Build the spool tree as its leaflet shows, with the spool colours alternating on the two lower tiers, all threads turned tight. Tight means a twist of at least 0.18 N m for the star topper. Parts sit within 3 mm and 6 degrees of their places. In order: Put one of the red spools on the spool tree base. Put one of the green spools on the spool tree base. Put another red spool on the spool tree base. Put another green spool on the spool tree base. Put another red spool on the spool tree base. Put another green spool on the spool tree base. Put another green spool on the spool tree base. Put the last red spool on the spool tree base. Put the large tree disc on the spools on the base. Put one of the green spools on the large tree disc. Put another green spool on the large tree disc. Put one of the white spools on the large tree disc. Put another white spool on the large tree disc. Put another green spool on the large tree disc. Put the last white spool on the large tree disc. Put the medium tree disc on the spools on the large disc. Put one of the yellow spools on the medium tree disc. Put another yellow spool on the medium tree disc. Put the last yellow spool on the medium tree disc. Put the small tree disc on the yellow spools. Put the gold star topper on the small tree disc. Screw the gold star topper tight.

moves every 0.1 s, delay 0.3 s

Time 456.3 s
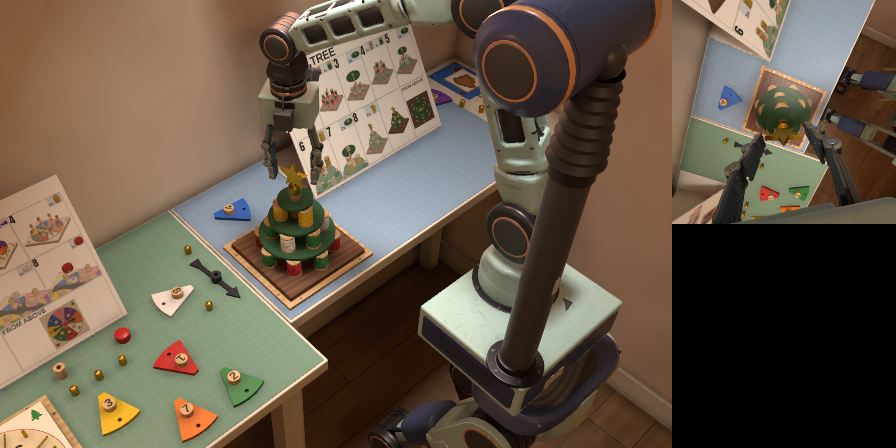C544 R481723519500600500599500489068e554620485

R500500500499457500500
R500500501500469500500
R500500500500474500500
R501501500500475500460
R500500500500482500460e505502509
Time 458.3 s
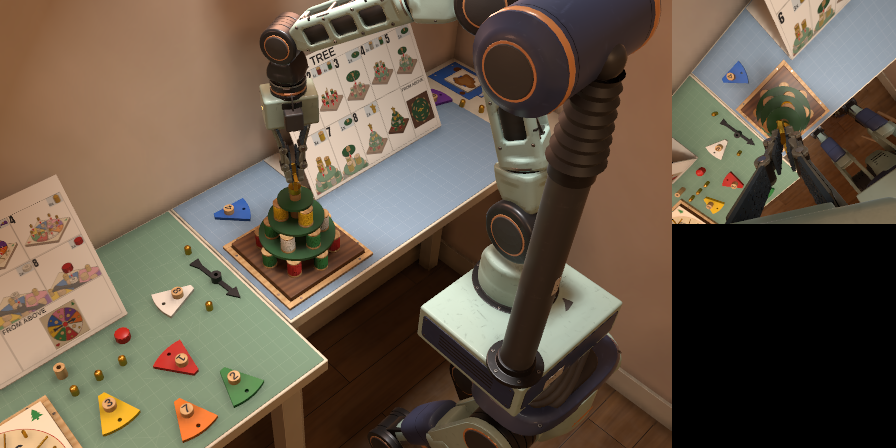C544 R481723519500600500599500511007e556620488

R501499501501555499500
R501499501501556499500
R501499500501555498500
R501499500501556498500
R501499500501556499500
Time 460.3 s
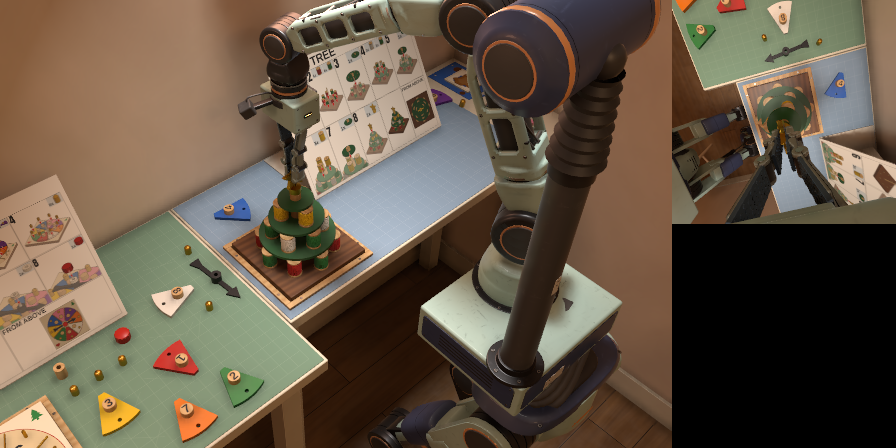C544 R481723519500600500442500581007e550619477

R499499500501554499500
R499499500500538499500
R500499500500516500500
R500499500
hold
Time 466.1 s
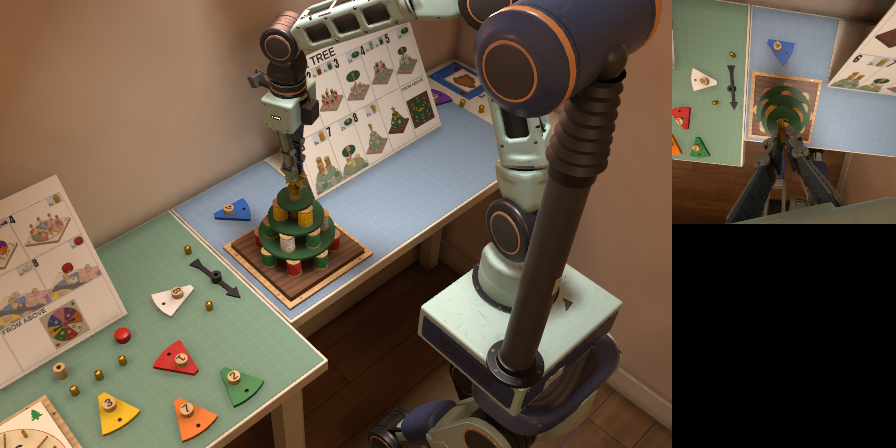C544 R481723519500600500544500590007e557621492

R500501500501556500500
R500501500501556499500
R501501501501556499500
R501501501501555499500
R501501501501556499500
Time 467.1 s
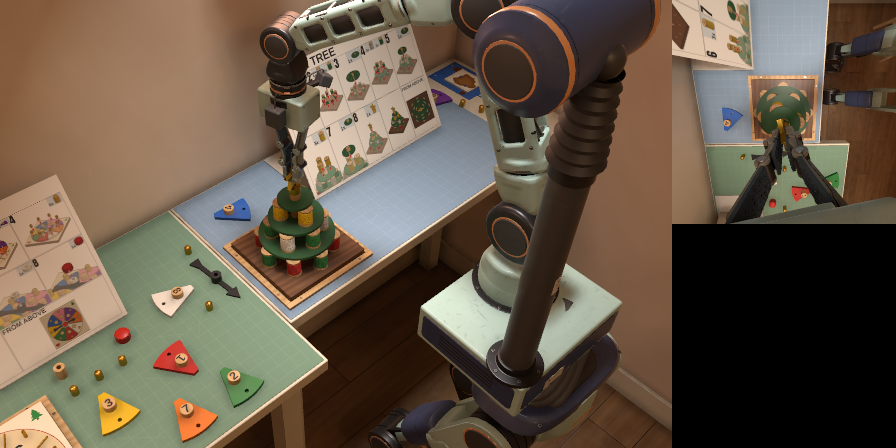C544 R480723519499600499577500437007e555620485

R503501500500555498500
R503501499500556498500
R503501499500556498500
R502501499500556498500
R502501498500556499500
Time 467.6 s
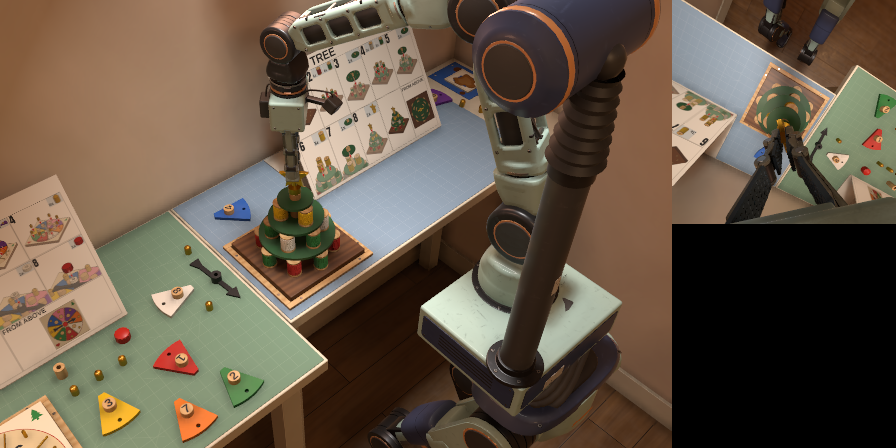C544 R480723519499600500484500401007e553619482

R502501498500555499500
R502501498500555499500
R501501498500555499500
R501501498500555499500
R501501498500556499500
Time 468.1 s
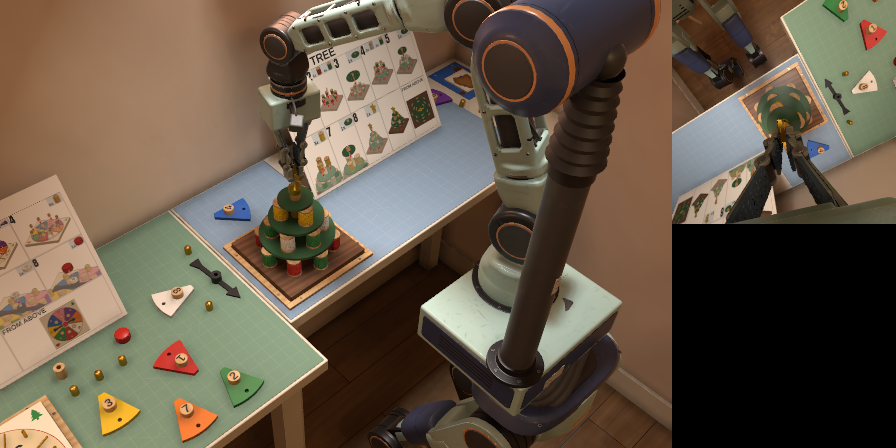C544 R481723520499600501406500465007e552619480

R500501498500556499500
R500501498500555499500
R500501498501556499500
R499501499501555499500
R499500499501555499500
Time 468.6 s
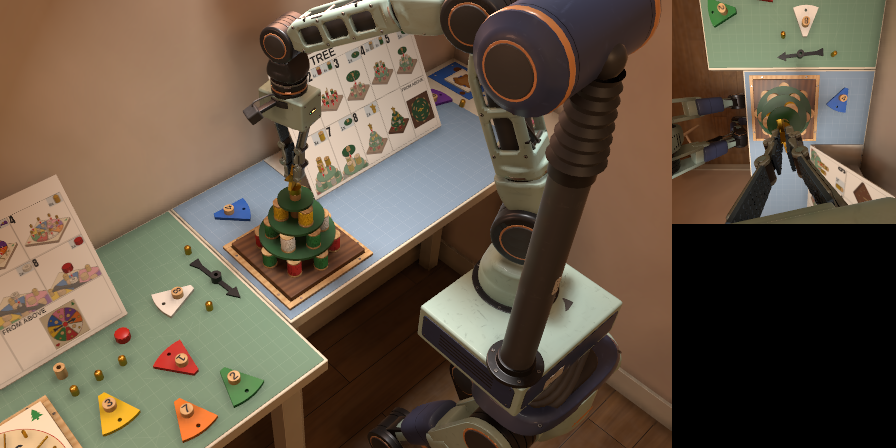C544 R481723519500600500423500563007e550619477

R499500499501556500500
R499500500500551500500
R499500500500532500500
hold
R499500500500502500500
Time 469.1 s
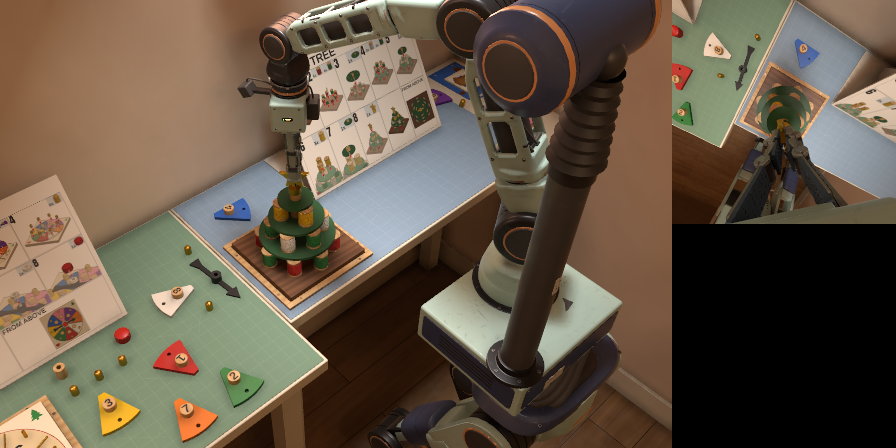C544 R481723519500600500517500599007e549619475

hold
hold
R499500501500499500540
R499500501500495500540
R499500501500476500540
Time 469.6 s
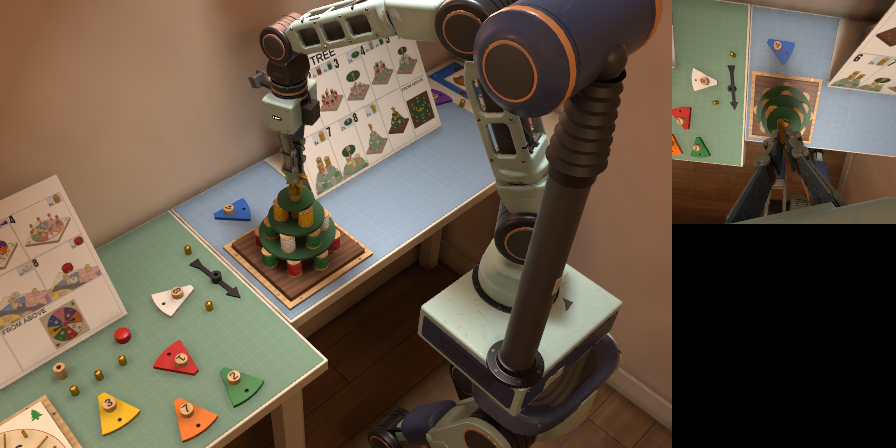C544 R481723519500600500544500590007e548620474

R499500500500456500540
R499500500500446500540
R500500500499443500540
R500500500499444500540
R500500501499445500532
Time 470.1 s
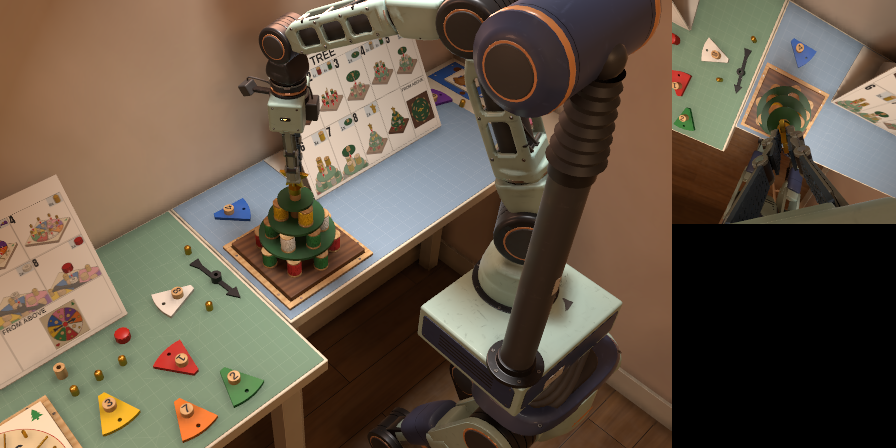C544 R481723519500600500501500600017e549620475

R500500500499444501500
R501500500499444501500
R501500500500445500500
R500500500500445500500
R499501500499445500500
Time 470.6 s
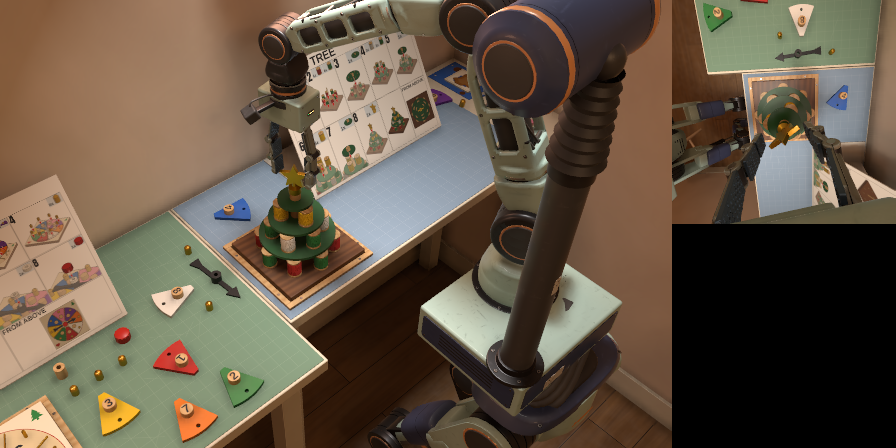C544 R481723519500600500414500550068e550619477

R500500500499445500500
R500500500499445500500
R500500500499445500500
R500500500499444500500
R500500500500445501500
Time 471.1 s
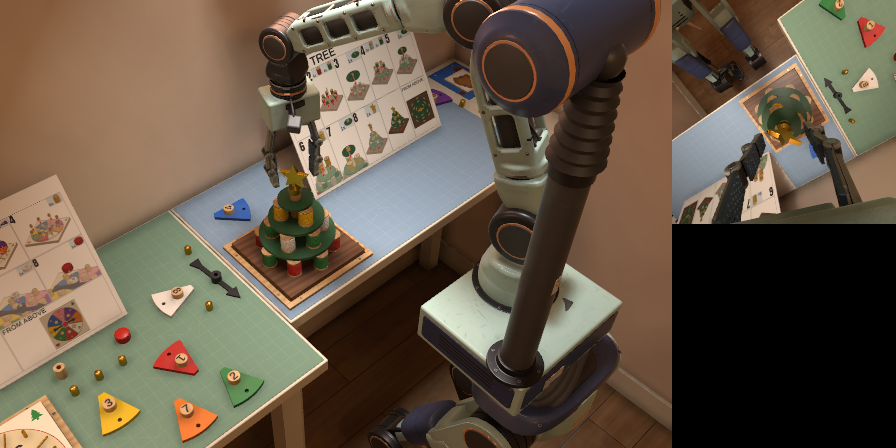C544 R481723519500600500413500451068e551619480

R500500500500444501500
R500500500499445500500
R500500500499445500500
R500500500499445500500
R501500500500445500500
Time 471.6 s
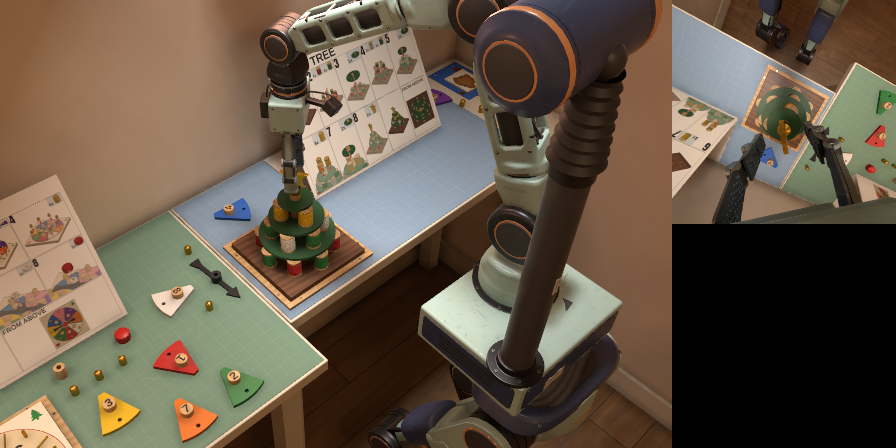C544 R481723519500600500500500400068e553619482

R500500500500445501500
R500500500499445501500
R500500500499445500500
R500501500500445500500
R500500500500444500500
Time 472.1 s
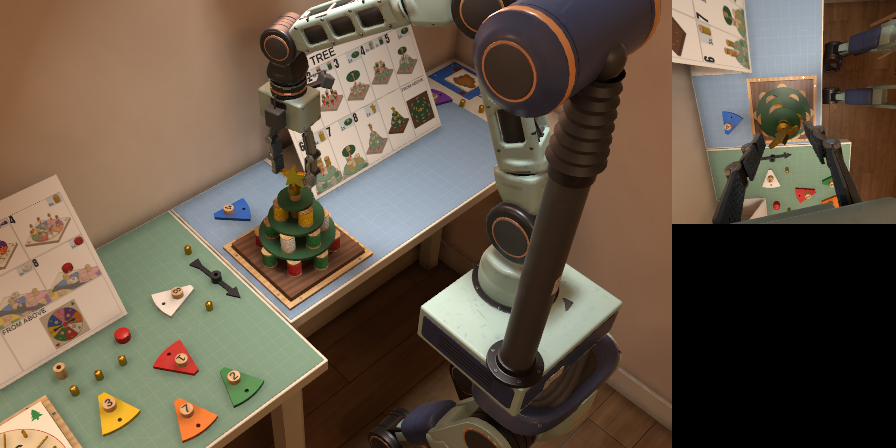C544 R481723519500600500586500450068e555620485

R500500500499444500500
R500500500499445500474
R500500500499445501500
R500500500499449501460
R500500500500469500460
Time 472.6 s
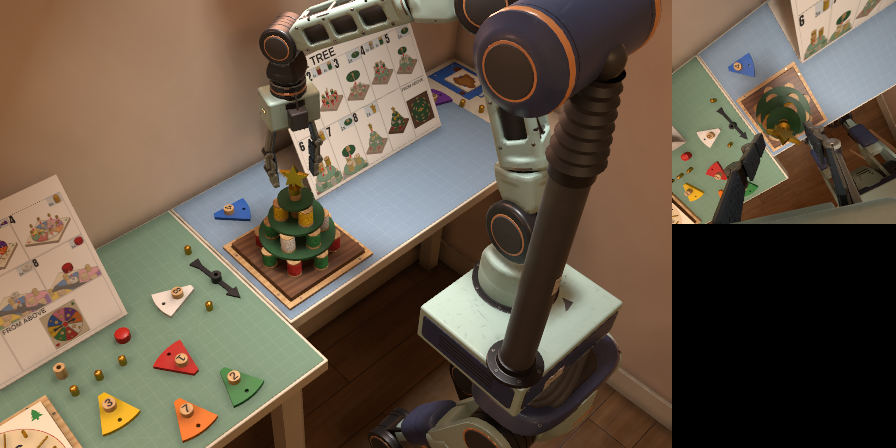C544 R481723519501600500587499550068e556620489

R500500500500490500460
R500500500500499500467
hold
R500500500500500500500
hold
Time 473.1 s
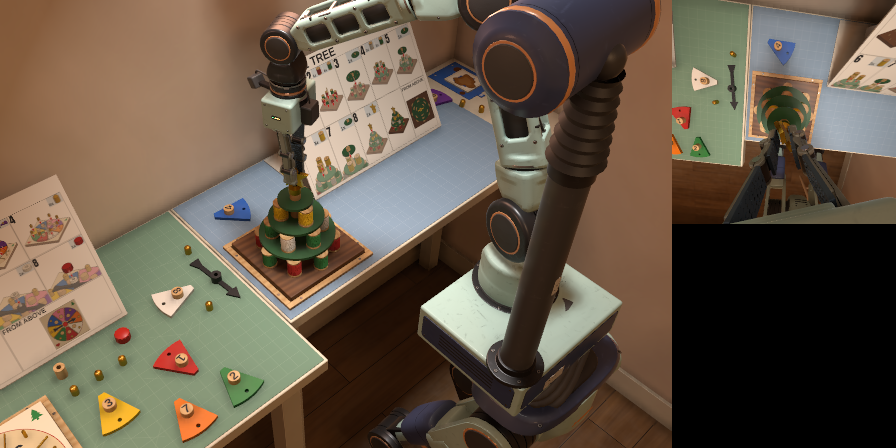C544 R481723519500600500544500590012e557621492

hold
R500500500500523500500
R500500500501547500500
R500500500501555500500
R500500500501556500500
R500500500501555499500
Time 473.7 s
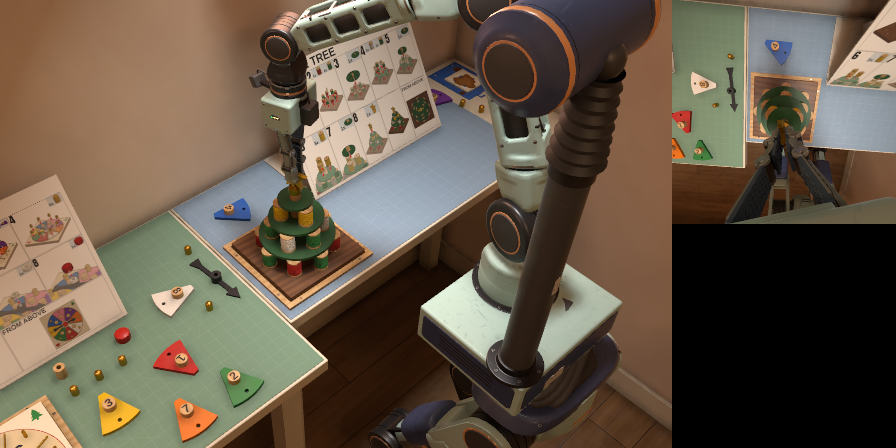C544 R481723519500600500555500583007e557621491

R500500500501556499500
R500500500501555499500
R501500500501555499500
R501500500501555499500
R501500500501556499500
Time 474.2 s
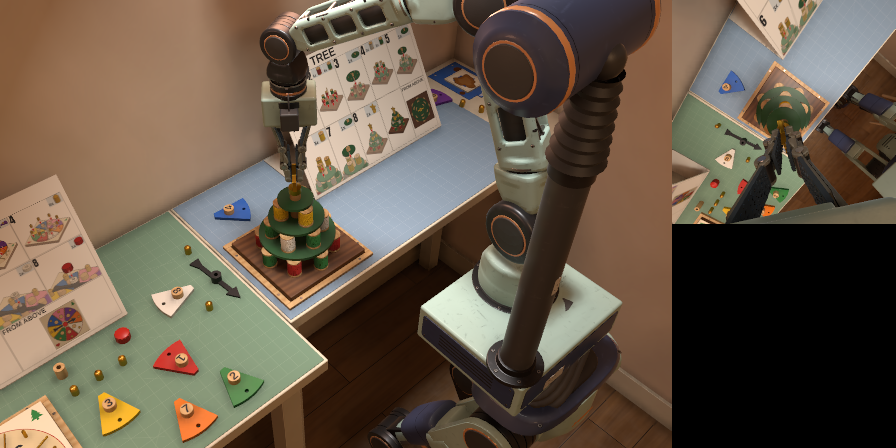C544 R481723519500600500600500494007e555620487

R501500500501555499500
R501500500501555499500
R501500500501555498500
R501500500500556498500
R501500500500556499500
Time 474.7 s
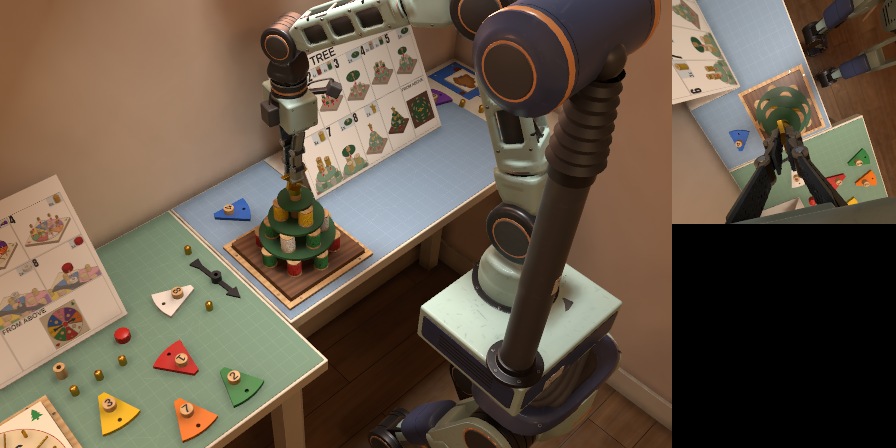C544 R481723519499600500545500410007e554620484

R501500500500556499500
R501500500500555499500
R501500500500555499500
R501499499500556499500
R501499499500556499500
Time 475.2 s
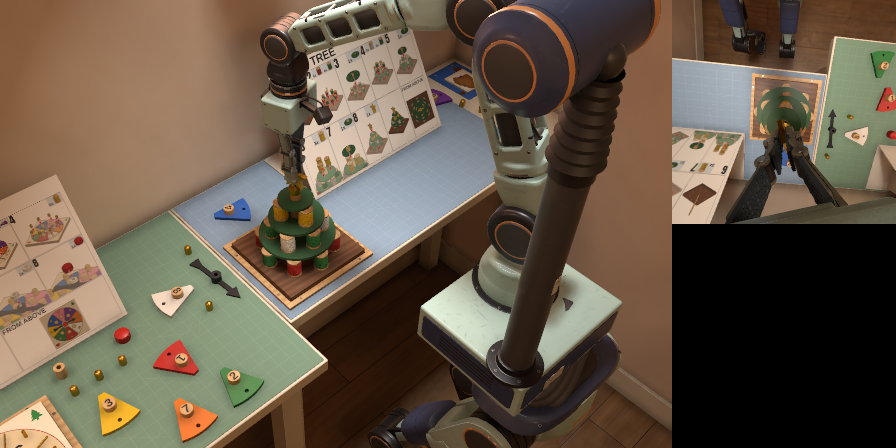C544 R481723519499600500445500417007e552619481

R501499499500556499500
R500499500500555499500
R500499500501555499500
R500499500501556499500
R500499500501556499500
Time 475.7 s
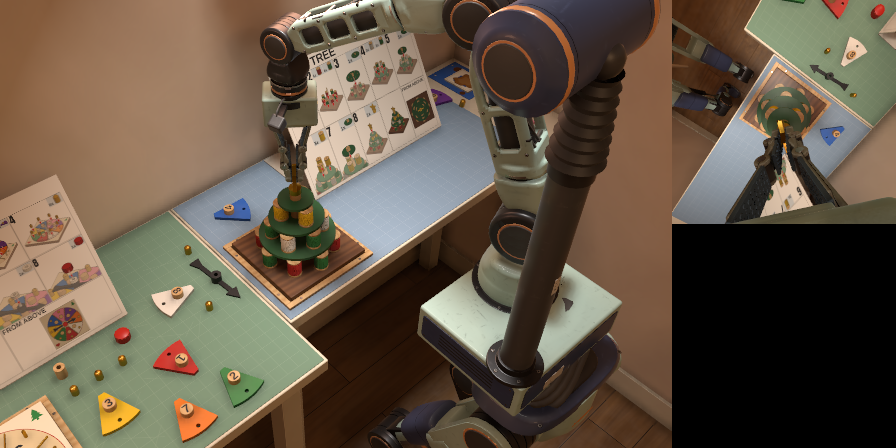C544 R481723519500600500400500506007e551619479

R500499500501556499500
R500499500501556499500
R500499500501555499500
R500499500501556499500
R500499500501551499500
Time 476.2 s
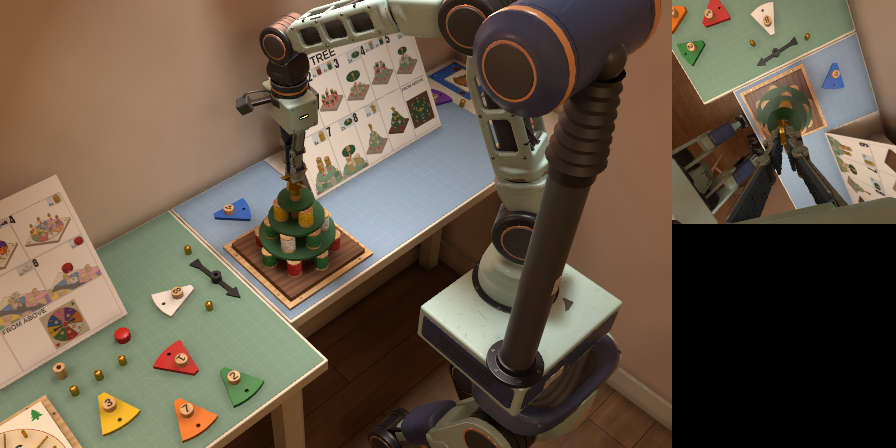C544 R481723519500600499456500590007e549619476

R500499500500532499500
hold
R500499500500502499500
hold
hold
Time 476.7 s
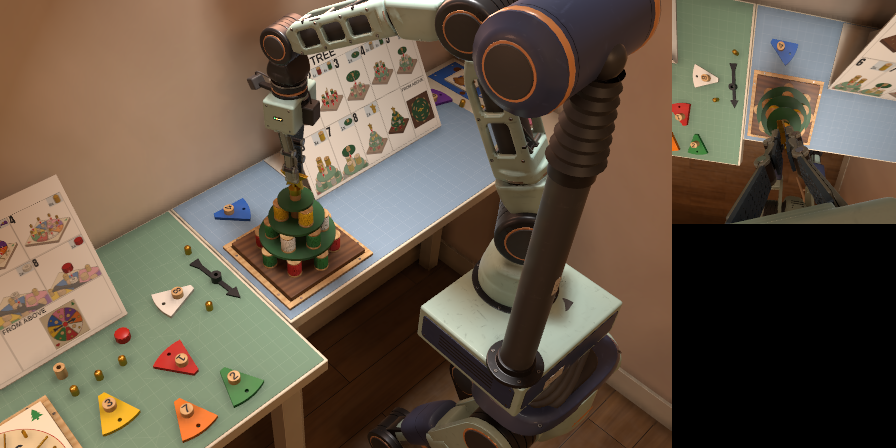C544 R481723519500600500542500591007e548620474

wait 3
R500498500
hold
hold
R500498500500500500540
R500498500500496500540
R501499500500476500540
R500501500499455500540
